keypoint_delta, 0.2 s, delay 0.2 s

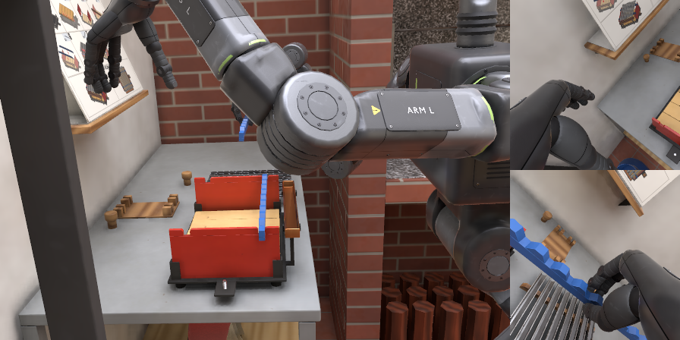R -40 294 1338, -17 97 19, -98 -18 4, 7, tips 14 33 124, 23 55 125, 6 54 126, -10 43 56, -22 42 50. L -182 96 751, 12 98 16, 89 -3 -46, 96, tips 15 12 123, 21 -106 124, 4 -106 125, -13 -107 122, -28 -104 102. Base. Camera 1364, -1 31 95, 100 5 0

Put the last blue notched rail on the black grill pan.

R513464393493500493506503488t500520493i499493497m500490495r500499500l501499500 L501499500500501500500501500 B500500500
